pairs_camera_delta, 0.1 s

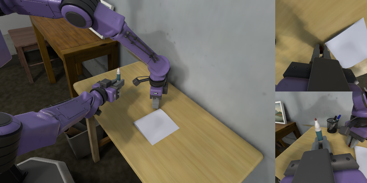R -78 -40 800, 47 -41 78, 88 28 -38, 14. L 83 58 854, 2 76 65, -17 64 -75, 14. Camera 618, 7 -75 -66

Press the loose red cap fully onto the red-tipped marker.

R: position x=+0 y=+0 z=+0 grip=-14 | L: position x=-4 y=-33 z=-25 rotation rx=-0.7 ry=-0.4 rz=-0.4 grip=-14
